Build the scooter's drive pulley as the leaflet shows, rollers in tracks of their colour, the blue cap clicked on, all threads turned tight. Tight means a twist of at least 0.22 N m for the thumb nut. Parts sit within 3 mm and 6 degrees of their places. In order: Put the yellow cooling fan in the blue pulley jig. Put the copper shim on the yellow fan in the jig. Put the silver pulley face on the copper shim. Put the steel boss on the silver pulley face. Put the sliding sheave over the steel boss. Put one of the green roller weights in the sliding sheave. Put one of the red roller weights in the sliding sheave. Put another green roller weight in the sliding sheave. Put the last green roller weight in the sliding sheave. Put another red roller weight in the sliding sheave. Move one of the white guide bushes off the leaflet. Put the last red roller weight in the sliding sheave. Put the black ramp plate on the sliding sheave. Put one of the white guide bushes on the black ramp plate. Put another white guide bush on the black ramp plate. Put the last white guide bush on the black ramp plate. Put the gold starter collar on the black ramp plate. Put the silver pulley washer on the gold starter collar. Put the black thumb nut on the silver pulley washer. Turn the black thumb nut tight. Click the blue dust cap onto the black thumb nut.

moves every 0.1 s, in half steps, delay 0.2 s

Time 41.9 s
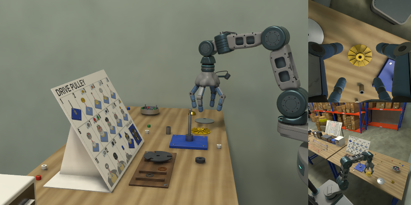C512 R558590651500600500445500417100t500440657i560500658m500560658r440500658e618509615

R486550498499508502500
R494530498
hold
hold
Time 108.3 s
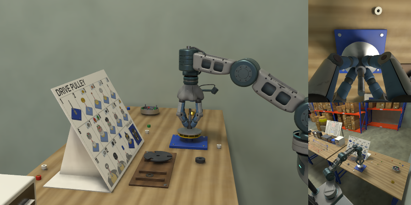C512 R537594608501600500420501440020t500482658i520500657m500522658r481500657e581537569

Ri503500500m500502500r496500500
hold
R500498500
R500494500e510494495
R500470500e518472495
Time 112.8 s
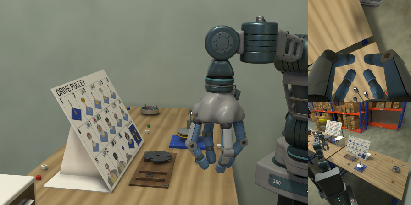C512 R540571430500600501526501404032t500474658i526500657m500526658r475500657e593514468

B526502576
B525502576
B525502574
B524502571
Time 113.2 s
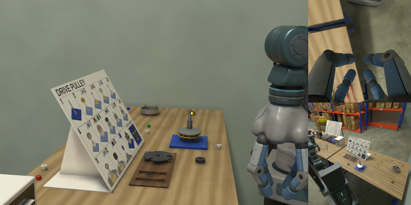C512 R565571402500600501549501413032t500474658i526500657m500526658r475500657e608514451

B523502567
B521502564
B520502560
B519502556
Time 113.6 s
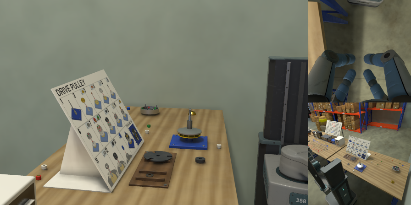C512 R593571383500600501567501425032t500474658i526500657m500526658r475500657e624514440

B517502552
B516502547
R497498501 B514502543
B513502538
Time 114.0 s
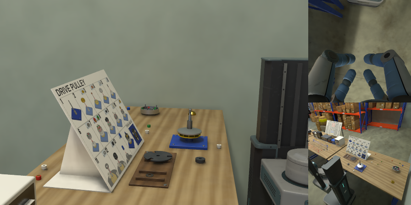C512 R618571372499600501578501438032t500474658i526500657m500526658r475500657e638514434

B511502533
B509501527
B507501522
B505501518
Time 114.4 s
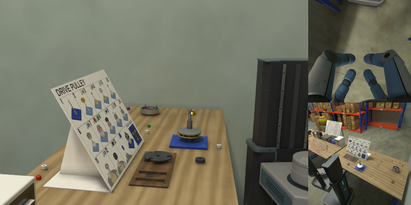C512 R635571367499600501585501447032t500474658i526500657m500526658r475500657e647514431

R498500499 B504501514
B502501508
R498500499 B499501502
B493501497
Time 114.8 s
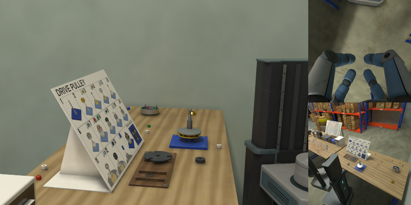C512 R642571366499600501587501451032t500474658i526500657m500526658r475500657e650514430

B486501494
B479501493
B473501492
B467501489
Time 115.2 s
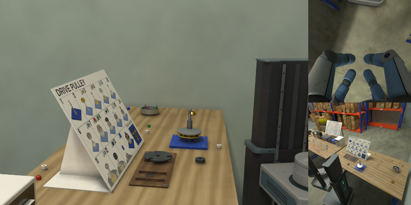C512 R636571369499600501585501448032t500474658i526500657m500526658r475500657e646514435

B460501485
B454501482
B449501478
B445501474
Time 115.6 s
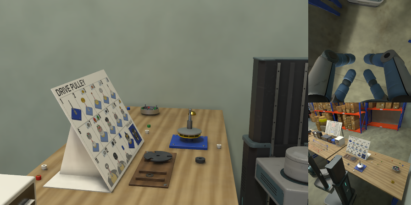C512 R625571384499600501582501442032t500474658i526500657m500526658r475500657e639514450

R497500501 B441501471
B437501468
B434501464
R500498500 B431501462
